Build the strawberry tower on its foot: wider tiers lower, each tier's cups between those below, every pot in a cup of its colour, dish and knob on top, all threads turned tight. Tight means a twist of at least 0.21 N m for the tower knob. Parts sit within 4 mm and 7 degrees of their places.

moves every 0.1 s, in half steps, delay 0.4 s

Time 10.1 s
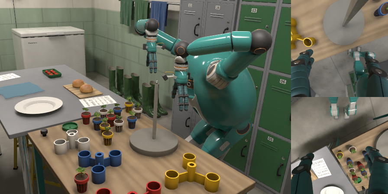C521 R509602641500600500521500402126t500425646i512574647m488574647e495557712 L540614543499600500479499598126t500575645i512426647m488426647e611543523

hold
R500494500e493508495 L500494500e500502494
R502478501e487516489 L500478500e502500484
R502460501499500502500e486512484 L500462500499500502500e501492479
R500450500e491500484 L500450500e501484479
R500450500e495490485 L502448501e500480481
R500458500e500486489 L500456500500500500500e496480482
R500466500e501486492 L498466499e492480480
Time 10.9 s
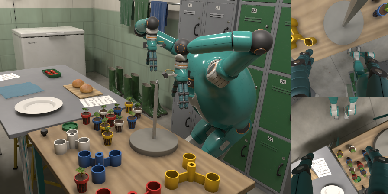C521 R510599641500600500521500402126t500425646i512574647m488574647e494558711 L540611543499600500479499598126t500575645i512426647m488426647e611543522

R498478499501500498500e502492494 L498480499501500498500e487484476
R496496499e499508496 L500496500e487496483
R498506499501500498500e497512497 Le494502494
hold
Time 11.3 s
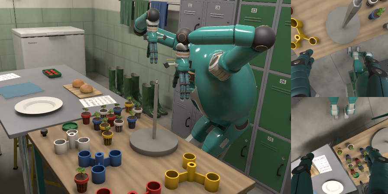C521 R510588641499600500521500402126t500425646i512574647m488574647e492557708 L540600543498600500479500598126t500575645i512426647m488426647e611539518

hold
L500496500500500500500
R499500504t500505500i500495500m500495500 L499500497500498500500t500495500i500505500m500505500
R495504515499494502500t500512500i500488500m500488500e504492523 L494506487501488498500t500488500i500512500m500512500
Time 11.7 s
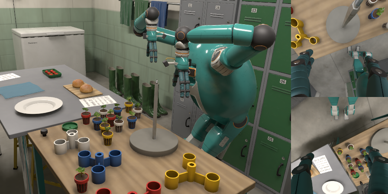C521 R509587641500600500521500402126t500425646i512574647m488574647e492557707 L540599543499600500479499598126t500575645i512426647m488426647e609537514

R494510530499488504500t500511500i500489500m500489500e511482546 L490512475501476496500t500488500i500512500m500512500
R491514548498480506500t500510499i500490499m500490499e519478571 L486518463503462492500t500490500i500511500m500511500
R488516564498474506500t500507499i500489499m500489499e530474587 L482522451503450491500t500493500i500511500m500511500
R485514576497470508500t500506500i500489500m500489500e535484598 L478524439503444491500t500495500i500511500m500511500
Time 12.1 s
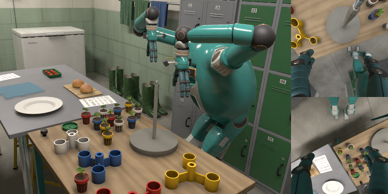C521 R509587641500600500522500402125t500428646i512570647m488570647e492557707 L540599542499600500477499597125t500572646i512429647m488429647e609537514

R485512584497468508500t500506500i500488500m500488500e539506599 L477526434505440491500t500495500i500511500m500511500
R481510587495468507500t500506500i500487500m500487500e547516600 L478524432507438492500t500494500i500511500m500511500
R479508586495468507500t500507500i500489500m500489500e557516601 L478522432507438492500t500492500i500511500m500511500
R478506585495466507500t500508500i500495500m500495500e569510597 L478520432507438492500t500491500i500511500m500511500
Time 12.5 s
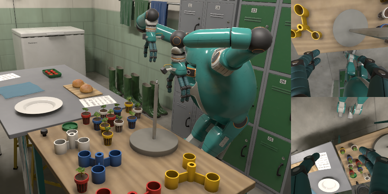C521 R507590653496600498538500407097t500441645i512555646m488555646e496553722 L536603533505600504448499585097t500559646i512445647m488445647e606540512

R475506582495466507500t500509500i500497500m500497500 L478522432508438495500t500491500i500512500m500512500
R473506575495470507500t500509500i500498500m500498500 L478522430508438496500t500491500i500505500m500505500
R474506565498474506500t500501500i500496500m500496500 L480520431510438497500t500492500i500505500m500505500
R478508549499478504500t500512499i500487499m500487499 L480520431511438500500t500492500i500504500m500504500
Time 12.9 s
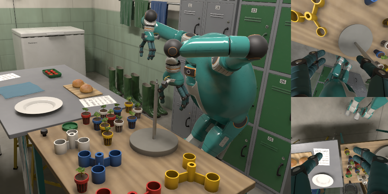C521 R502593674491599492562499421074t500450646i512541647m488541647e511555750 L531609517507599515412499547073t500550646i512460647m488460647e601549508

R484506532497486501500t500503500i500498500m500498500 L478520432510438502500t500500499i500502499m500502499
R492504516499492502500t500515498i500493499m500493499 L478518432510438502500t500491498i500509498m500509498
Rt500498500i500506500m500506500 L478518432510438502500t500495500i500501500m500501500
R500500500500500500500 L478520432509438503500t500495500
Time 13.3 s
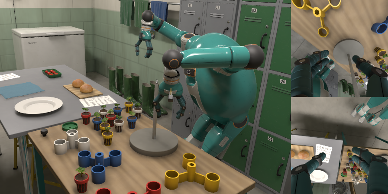C521 R497594687489599488575500434065t500456646i512538647m488538647e524556761 L526613504501597524400500507057t500541646i512466647m488466647e599554506

L477522434509438505500t500495500i500502500m500502500
L479520435506438506500t500498500i500499500m500499500
L478520437505438508500
L476520436505438510500t500501500
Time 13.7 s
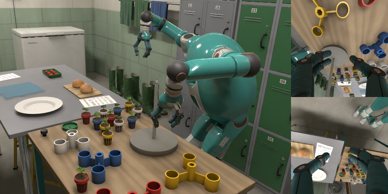C521 R496595690489598486579500438056t500463645i512536646m488536646e529555765 L521618487485594530411500455046t500534645i512470646m488470646e596563503

L474522435505438510500
L476522438505438510500
L475524440504438512500
L473524439502438513500
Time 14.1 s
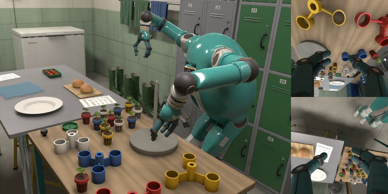C521 R496595690489598486578500438061t500460645i512538646m488538646e529555765 L516622474469591526437500422044t500531645i512470646m488470646e595566503

L473524439500436513500
L472524441498436512500
L470526442498438512500
L469528444496438511500
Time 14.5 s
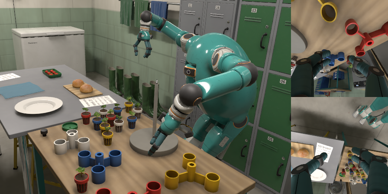C521 R496595690489598486578500438061t500460645i512538646m488538646e529555765 L510627460452587511479501402045t500532645i512470646m488470646e595570502

L469528444494438511500
L470528449494442511500
L471526456494446511500
L476520466493458508500
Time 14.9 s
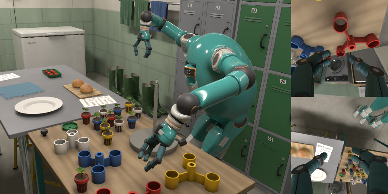C521 R496595690489598486578500438061t500460645i512538646m488538646e529555765 L504632446446583485527500404045t500532645i512470646m488470646e593573502

L482514479496472505500
L491506488497484501500
hold
hold
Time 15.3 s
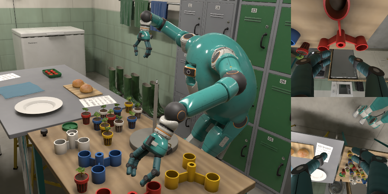C521 R496595690489598486578500438061t500460645i512538646m488538646e529555765 L498638435452578460563500423045t500532645i512470646m488470646e586579503

hold
hold
L498518499
L498538499501500503500t500493499i500505499m500505499
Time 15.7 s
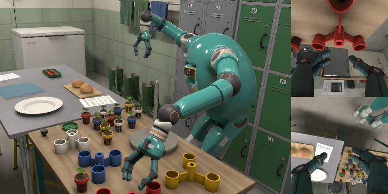C521 R496595690489598486578500438061t500460645i512538646m488538646e529555765 L496639433455577454571500429045t500532645i512470646m488470646e581581504

L498552499t500497500i500502500m500502500
L501552498t500492498i500506499m500506499
L499546502t500500501i500499501m500499501
L500534500t500502501i500499501m500499501
L500518500
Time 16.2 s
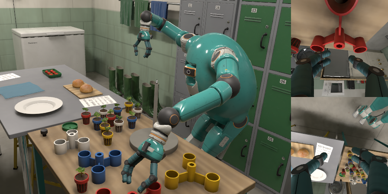C521 R496595690489598486578500438061t500460645i512538646m488538646e529555765 L496644433455577455571500429043t500531645i512470646m488470646e581584504

hold
hold
L500500500t500496500i500505500m500505500
Lt500495500i500506500m500506500
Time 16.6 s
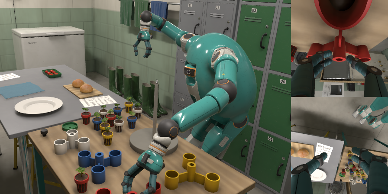C521 R496595690489598486578500438061t500460645i512538646m488538646e529555765 L496653433454577455571501429038t500527645i512473647m488473647e579589505

Lt500495500i500506500m500506500
Lt500495500i500506500m500506500
Lt500495500i500506500m500506500
Lt500499500i500501500m500501500
Lt500493498i500505498m500505498
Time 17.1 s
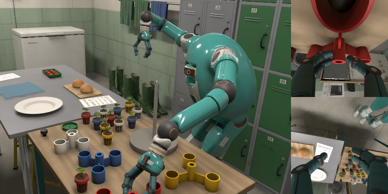C521 R496595690489598486578500438061t500460645i512538646m488538646e529555765 L496654433454577455571501429033t500526646i512475647m488475647e578590505

Lt500486495i500510496m500510496
L500498500t500482493i500514495m500514495
L500482500
L500462500t500482493i500514495m500514495
L502440507
L503422516
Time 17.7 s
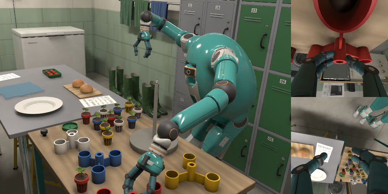C521 R496595690489598486578500438061t500460645i512538646m488538646e529555765 L496654433454577455571501429025t500522646i512480647m488480647e578590505

L509414533
L516416549
L526430556
L533448557
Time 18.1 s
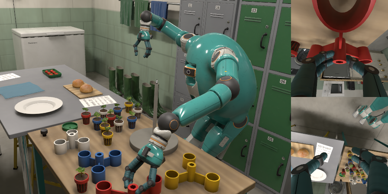C521 R496595690489598486578500438061t500460645i512538646m488538646e529555765 L496645434454577455571501430024t500522645i512480647m488480646e581585504

L532472548
L525488537
L514498520
hold
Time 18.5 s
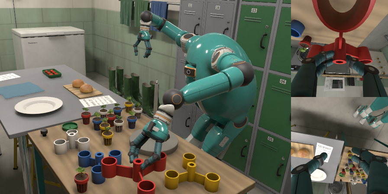C521 R496595690489598486578500438061t500460645i512538646m488538646e529555765 L500628444454576454571500429024t500522645i512480647m488480646e591570503

hold
hold
hold
hold
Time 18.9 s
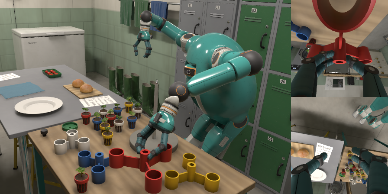C521 R496595690489598486578500438061t500460645i512538646m488538646e529555765 L505625451454576454571500429024t500522645i512480647m488480646e598560504

B500502500
B500505499
B500509499
B500513498
B500516498
B500520497
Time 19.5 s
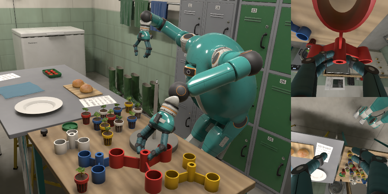C521 R496595690489598486578500438061t500460645i512538646m488538646e529555764 L504625450454576455571500429024t500522645i512480647m488480646e598560503

B500523497
B500526497
B500528496
B500530496
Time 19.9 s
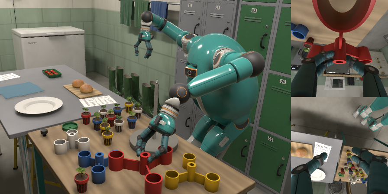C521 R497595685489598486578500438061t500460645i512538646m488538646e531555760 L505625446454576455570500429024t500522645i512480647m488480646e598560499

B500532496
B500535495
B500536495
B500537495
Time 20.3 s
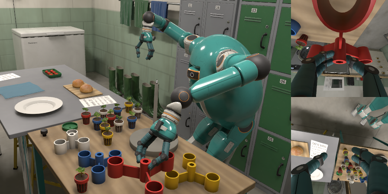C521 R500595675489598486577500437061t500460645i512538646m488538646e534555750 L505625436454576455570501428024t500522645i512480647m488480646e599560488

B500538495
B500538495
B500538495
B500538495
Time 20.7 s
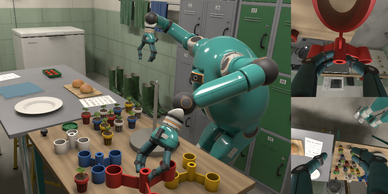C521 R503595662489598487577500436061t500460645i512538646m488538646e539555736 L505625422453576456569501427024t500522645i512480647m488480646e600560473

B500537495
B500536495
B500535495
B500533495
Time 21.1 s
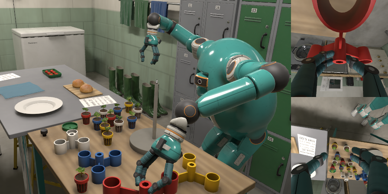C521 R507595647489598487576500434061t500460645i512538646m488538646e544555721 L505625407452576457568501426024t500522645i512480647m488480646e601560457

B500531496
B500528496
B500526497
B500523497
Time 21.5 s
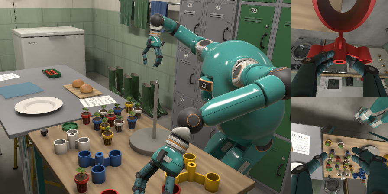C521 R510595633488598487575500433061t500460645i512538646m488538646e548555706 L504625393452576458566501425024t500522645i512480647m488480646e601560441

B500520497
B500517497
B500513498
B500509499
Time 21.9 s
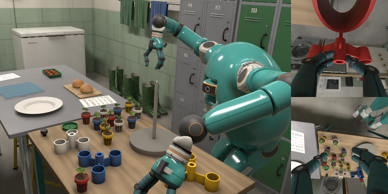C521 R513595622488598487574500432061t500460645i512538646m488538646e551555694 L504625382451576458565501424024t500522645i512480647m488480646e601560429

B500506500
hold
hold
hold
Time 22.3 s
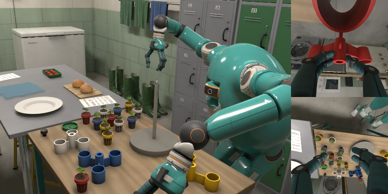C521 R514595615488598487573500432061t500460645i512538646m488538646e554555687 L504625375451577459565501424024t500522645i512480647m488480646e601560421

L502492518500506500500
L502484537500514500500
L500474558500522500500
L498466576500528500500
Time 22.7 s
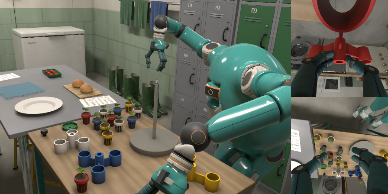C521 R514595613488598487573500432061t500460645i512538646m488538646e554555685 L504625374451576459565501424024t500522645i512480647m488480646e601560420

L494460587500532500500
L492456593501536498500
L489454594503538499500
L485452595502538501500
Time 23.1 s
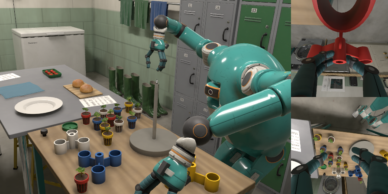C521 R514595613488598487573500432061t500460645i512538646m488538646e554555685 L504622381447576463557500418024t500522645i512480647m488480646e604554421

L483454594500536500500
L483454594500536500500
L483454594500538500500
L485452595502538501500
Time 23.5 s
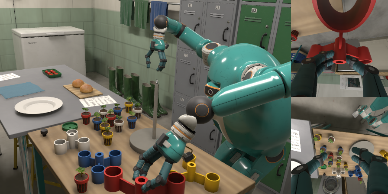C521 R514595613488598487573500432061t500460645i512538646m488538646e554555685 L501612404439577481531500405024t500522645i512480647m488480646e609544425

L485454595503536499500
L486454593500536500500
L488456593500538500500
L489454596500538500500
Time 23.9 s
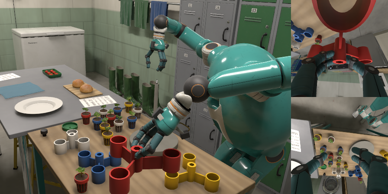C521 R514595613488598487573500432061t500460645i512538646m488538646e554555685 L498603423436576495506500400024t500522645i512480647m488480646e609543425

L491456597500536500500
L493456595502536501500e446548489
L497456597502536501500e438546495
L499458597500536500500e429540502
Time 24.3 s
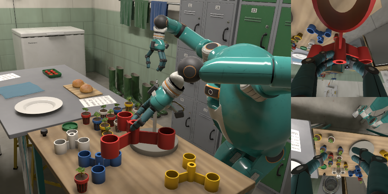C521 R514595613488598487573500432061t500460645i512538646m488538646e554555685 L495593444437577514478500402024t500522645i512480647m488480646e606548423

L503460597500538500500
L505462598500538500500
L509462599500536500500
L513466600501536498500
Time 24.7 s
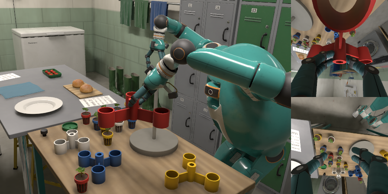C521 R514595613488598487573500432061t500460645i512538646m488538646e554555685 L494583466443576531452500412024t500522645i512480647m488480646e594559421

L519468600503536499500
L522472599502536501500
L528476599500538500500
L532480599500538500500
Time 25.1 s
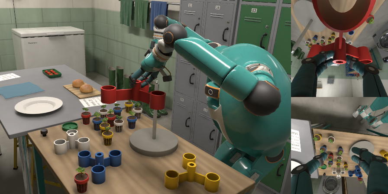C521 R514595613488598487573500432061t500460645i512538646m488538646e554555685 L496574488454577545430499429024t500522645i512480647m488480646e577565424

L535488598500536500500
L540496595502536501500
L540504589502534501500
L538512578501530498500
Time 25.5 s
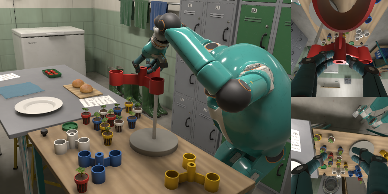C521 R514595613488598487573500432061t500460645i512538646m488538646e554555685 L501568510469577556413500451024t500522645i512480647m488480646e561566432

L529516560500524500500
L520518539502518501500
L510510519
L504504506
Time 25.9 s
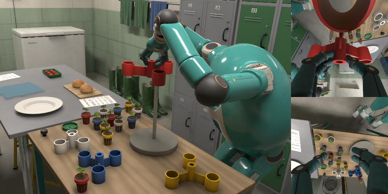C521 R514595613488598487573500432061t500460645i512538646m488538646e554555685 L510567531485577562403500476024t500522645i512480647m488480646e548567442

L502500501500500500500
hold
hold
L501510498500504500500
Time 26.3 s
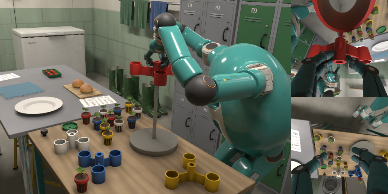C521 R514595613488598487573500432061t500460645i512538646m488538646e554555685 L515571541493577564401500490024t500522645i512480647m488480646e543569447

L501524498499506497500
L501530498
L500530500
L502532501
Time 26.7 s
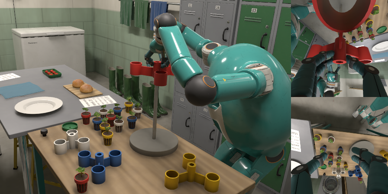C521 R514595613488598487573500432061t500460645i512538646m488538646e554555685 L515571541494577564400500490024t500522645i512480647m488480646e543569447

L501532498
L501534498
L500540500
L500556500
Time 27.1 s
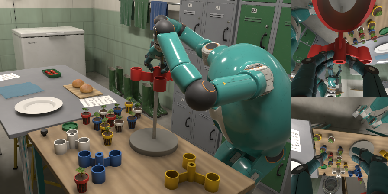C521 R514595613488598487573500432061t500460645i512538646m488538646e554555685 L515578541496577564400501492024t500522645i512480647m488480646e544572446

L501570498
L501582498
L501592498
L501596498
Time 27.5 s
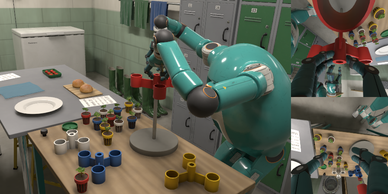C521 R514595613488598487573500432061t500460645i512538646m488538646e554555685 L515586541496577564400501492024t500522645i512480647m488480646e545577445

L501596498
L501596498
L501596498
L501596498
